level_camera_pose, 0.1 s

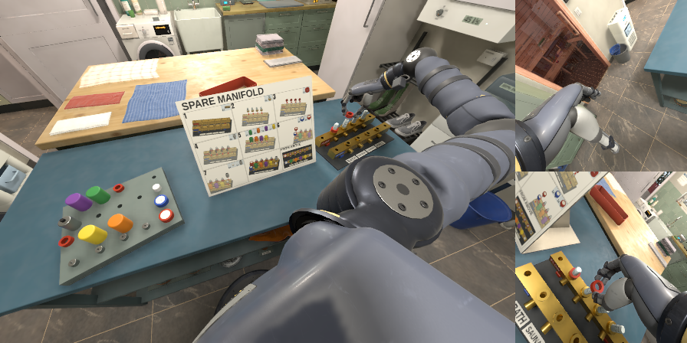R 364 394 592, -1 100 0, -81 -1 59, 20, tips 15 29 124, 24 64 125, 6 63 125, -10 43 56, -22 42 51. L -568 283 -298, 0 100 0, 96 0 -27, 96, tips 15 12 123, 21 -106 124, 4 -106 125, -12 -107 122, -28 -104 102. Base. Head -45 52. Camera 522, 0 79 61, 100 0 0
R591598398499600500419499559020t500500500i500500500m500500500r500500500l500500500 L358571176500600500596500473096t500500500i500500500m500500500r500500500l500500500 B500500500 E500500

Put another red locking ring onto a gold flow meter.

R591600398499600500419499559005t502508498i499493498m500496499r500499500
